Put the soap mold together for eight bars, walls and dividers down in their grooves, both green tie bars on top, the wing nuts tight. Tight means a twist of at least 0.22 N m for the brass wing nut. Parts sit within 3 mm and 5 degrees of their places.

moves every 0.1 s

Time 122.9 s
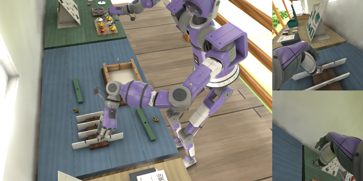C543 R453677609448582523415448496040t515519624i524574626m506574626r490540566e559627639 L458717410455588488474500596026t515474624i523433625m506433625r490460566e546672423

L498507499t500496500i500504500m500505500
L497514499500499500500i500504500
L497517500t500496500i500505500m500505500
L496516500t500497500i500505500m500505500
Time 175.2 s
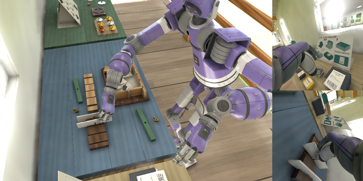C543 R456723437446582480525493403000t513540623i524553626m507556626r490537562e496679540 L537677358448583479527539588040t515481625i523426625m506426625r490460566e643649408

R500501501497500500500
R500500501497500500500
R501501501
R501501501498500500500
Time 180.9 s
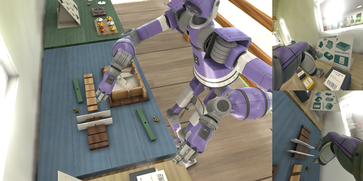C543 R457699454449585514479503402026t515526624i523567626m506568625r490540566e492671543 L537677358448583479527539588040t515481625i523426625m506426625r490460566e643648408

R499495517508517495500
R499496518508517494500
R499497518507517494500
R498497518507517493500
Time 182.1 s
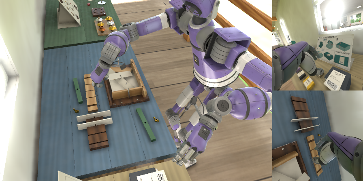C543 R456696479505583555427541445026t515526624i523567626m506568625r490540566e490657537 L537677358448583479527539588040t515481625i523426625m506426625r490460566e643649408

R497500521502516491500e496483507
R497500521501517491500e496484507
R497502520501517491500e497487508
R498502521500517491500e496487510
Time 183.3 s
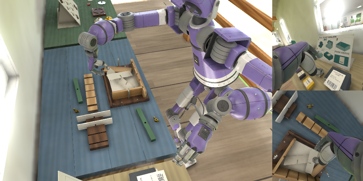C543 R456698504567570526428570497026t515526624i523567626m506568625r490540566e485650554 L537677358448583480527539588040t515481625i523426625m506426625r490460566e643649408

R499504522495517492500e499506524
R499506523495517492500
R499506523494517492500
R500506524494517493500
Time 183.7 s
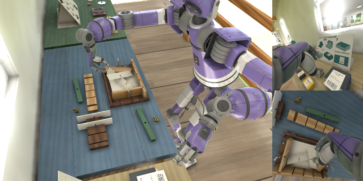C543 R456700513579561500439579509026t515526624i523567626m506568625r490540566e485654565 L537677358448583480527539588040t515481625i523426625m506426625r490460566e643648408

R500506524494517494500
R500508523493516494500
R500513523493516494500
R501519521493515495500
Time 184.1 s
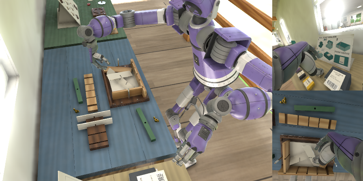C543 R456703522581553476449585515026t515526624i523567626m506568625r490540566e488659578 L537677358448583480527539588040t515481625i523426625m506426625r490460566e643648408

R501524513495510497500
R500526506498505498500
R500517500
hold
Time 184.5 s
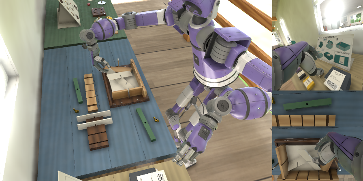C543 R456712525580549466454587516026t515526624i523567626m506568625r490540566e490664582 L538677358448583479527539588040t515481625i523426625m506426625r490460566e643648408

R500501500
hold
R501500500
R507502495501501501500
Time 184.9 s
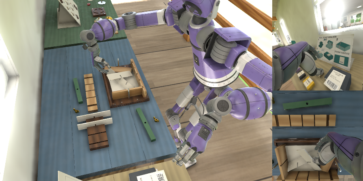C543 R456713525580549466454587516026t515526624i523567626m506568625r490540566e490664583 L537677358448583479527539588040t515481625i523426625m506426625r490460566e643648408

R513504489502501502500
R516506487
R515507488501500501500e502502505
R512507489
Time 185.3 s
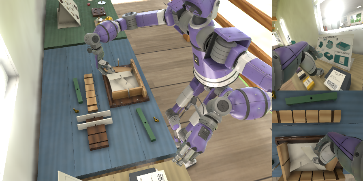C543 R463715520579552466452586519026t515526624i523567626m506568625r490540566e491665585 L537677358448583480527539588040t515481625i523426625m506426625r490460566e643649408

R510506490
R507504494
hold
R500500500
hold
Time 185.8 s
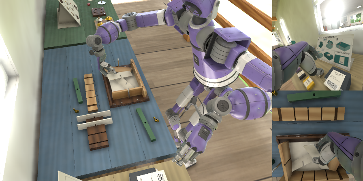C543 R465717518579552466452586518026t515526624i523567626m506568625r490540566e491666585 L537677358448583479527539588040t515481625i523426625m506426625r490460566e643649408

Rt500503500i500497500m500498500
Rt500505500i500494500m500495500
hold
Rt500504500i500494500m500495500
Rt500504500i500494500m500495500
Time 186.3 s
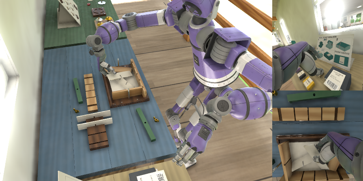C543 R465717518579551466452586518016t515531624i523561626m506563625r490540566e491666585 L537677358448583479527539588040t515481624i523426625m506426625r490460566e643649408

Rt500504500i500494500m500495500
Rt500504500i500494500m500495500
Rt500504500i500494499m500495500
Rt500504500i500495499m500495500
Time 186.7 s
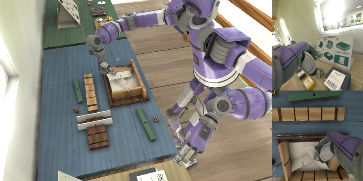C543 R465717518579551466452586518004t515536624i524554626m506556625r490540566e491666585 L537677358448583479527539588040t515481625i523426625m506426625r490460566e643649408

Rt500504500i500498500m500495500
Rt500502499i500498499m500500499
Rt501507497i499496498m500498498r500500499
Rt501512495i498493497m500496497r500500497
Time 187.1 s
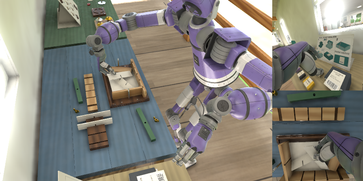C543 R465717518579551466452586518001t515537624i524552625m506554625r490540566e491666585 L537677358448583479527539588040t515481625i523426625m506426625r490460566e643649408

Rt502514495i498493497m500494497
Rt502512496r500500497
Rr500500497
hold
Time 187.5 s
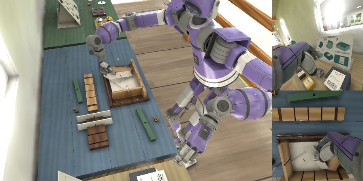C543 R465717518579551466452586518000t515538624i524552625m507554625r490540562e491666585 L537677358448583479527539588040t515481625i523426625m506426625r490460566e643649408

Rr500500497
hold
Rr500501497
hold
hold
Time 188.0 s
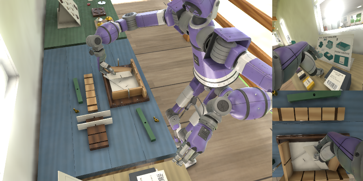C543 R465717518579552466452586518000t515538624i524552625m507554625r490541557e491666585 L537677358448583479527539588040t515481625i523426625m506426625r490460566e643649408

Rr500501498
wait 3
Rr500499503
hold
hold
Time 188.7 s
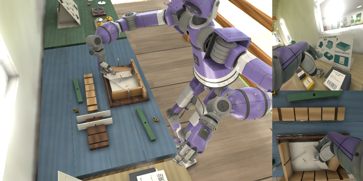C543 R465717518579551466452586518000t515538624i524552625m507554625r490541559e491666585 L537677358448583479527539588040t515481625i523426625m506426625r490460566e643649408

Rr500499502
hold
Rr500499501
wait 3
R500497500
R500493500
R500490500
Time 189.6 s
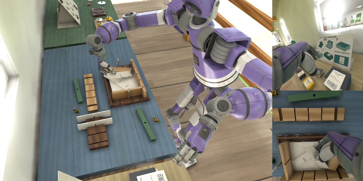C543 R465715518579552466452586518000t515538624i524552625m507554625r490540560e491666585 L537677358448583479527539588040t515481625i523426625m506426625r490460566e643649408

R500489500
R500484500
R500479500
R500475500
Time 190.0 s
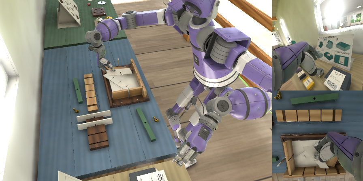C543 R465709518579552466452586518000t515538624i524552625m507554625r490540560e490663586 L537677358448583479527539588040t515481624i523426625m506426625r490460566e643649408

R500475500
R500476500
R500480500500500500500
R500488500
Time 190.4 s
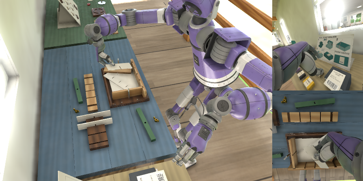C543 R465699518579552466452586519000t515538624i524552625m507554625r490540560e490660586 L537677358448583479527539588040t515481625i523426625m506426625r490460566e643649408

hold
hold
R500500500
R500499499
R500494495501497501500
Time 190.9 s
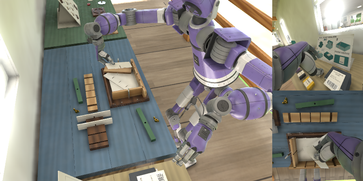C543 R465698518579552466452586519000t515538624i524552625m507554625r490540560e489659586 L537677358448583479527539588040t515481625i523426625m506426625r490460566e643649408

R500488490503493502500
R499488483505488503500
R499490477506485505500e490481468
R499493474507483506500e491477464
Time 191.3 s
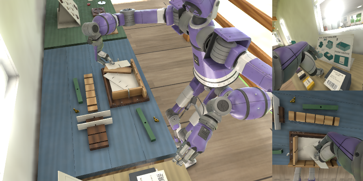C543 R465694512580557482445582516000t515538624i524552625m507554625r490540560e486655576 L537677358448583479527539588040t515481625i523426625m506426625r490460566e643649408

R499493474506482506500e493477463
R499494474506482506500e496479463
R499494474506483507500
R500493474505483508500
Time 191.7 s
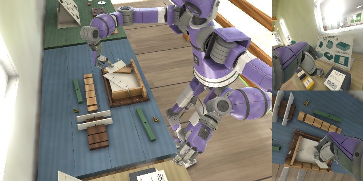C543 R464691502576565507435576507000t515538624i524552625m507554625r490540560e485646560 L537677358448583479527539588040t515481625i523426625m506426625r490460566e643649408

R501495475504483508500
R501495475504482508500
R501496475504482508500
R501496475503483508500
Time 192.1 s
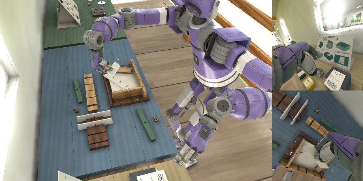C543 R464690493563571530427568493000t515538624i524552625m507554625r490540560e486642547 L537677358448583479527539588040t515481625i523426625m506426625r490460566e643649408

R501496475502483508500
R501497476502483508500
R501497476502483509500
R501498475501482509500
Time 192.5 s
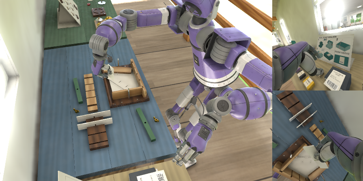C543 R464688484548576544423560479000t515538624i524552625m507554625r490540560e489640536 L537677358448583479527539588040t515481625i523426625m506426625r490460566e643649408

R501498476500482509500e507491485
R502499476499483509500e506493487
R502498477499483509500
R502500477499483508500
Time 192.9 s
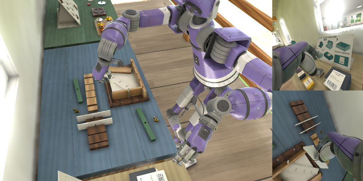C543 R464688474525581553424550459000t515538624i524552625m507554625r490540560e492637530 L537677358448583479527539588040t515481625i523426625m506426625r490460566e643648408

R501499478498483508500
R502500478497483508500
R502501478497483509500
R502501478497483508500
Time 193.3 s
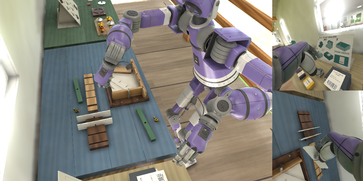C543 R464688464498584554433538437000t515538624i524552625m507554625r490540560e494637527 L537677358448583479527539588040t515481625i523426625m506426625r490460566e643648408

R502501478496483508500
R501502478495482507500
R501503479495482507500
R501503479494482507500
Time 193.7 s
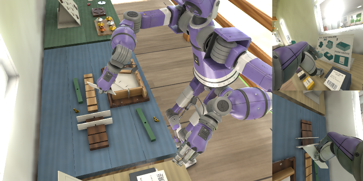C543 R463689454476586545448528419000t515538624i524552625m507554625r490540560e494638527 L537677358448583479527539588040t515481625i523426625m506426625r490460566e643648408

R501503479494483507500
R500503479494483506500
R500504480493483506500
R501504480492482505500
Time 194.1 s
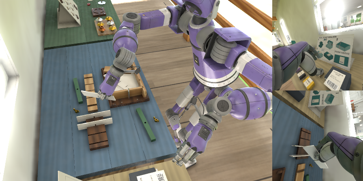C543 R463690444459586529468516407000t515538624i524552625m507554625r490540560e493641528 L537677358448583479527539588040t515481625i523426625m506426625r490460566e643648408

R500505480493482505500
R500505479492482505500
R500506480492483504500
R499505481492483503500
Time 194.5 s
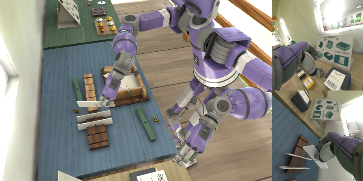C543 R463692436449585510489505401000t515538624i524552625m507554625r490540560e492645530 L537677358448583479527539588040t515481625i523426625m506426625r490460566e643648408

R499508481492483503500
R499515481492483502500e500515502
R499523484492486502500e501518500
R499533489494490501500e502522498
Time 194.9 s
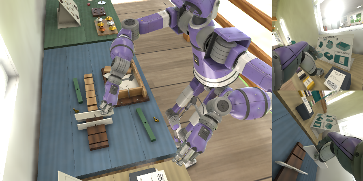C543 R463697427446584488514494401000t515538624i524552625m507554625r490540560e492652530 L537677358448583479527539588040t515481625i523426625m506426625r490460566e643649408

R500539494497494501500
R500541497
R500536499
R500533500
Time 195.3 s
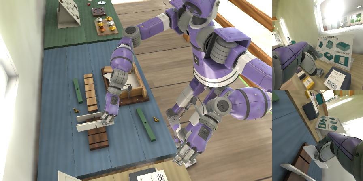C543 R463714424447582481521491403000t515538624i524552625m507554625r490540560e494661529 L537677358448583479527539588040t515481625i523426625m506426625r490460566e643649408

R500528500
R500517500
hold
hold
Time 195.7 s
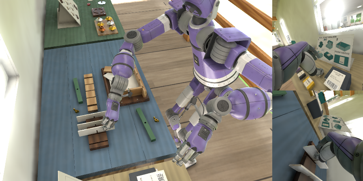C543 R463722424447582480521490403000t515538624i524552625m507554625r490540560e496666528 L537677358448583479527539588040t515481625i523426625m506426625r490460566e643649408

hold
R500501500
R499503500499499501500
R499504500
R498503501499499501500
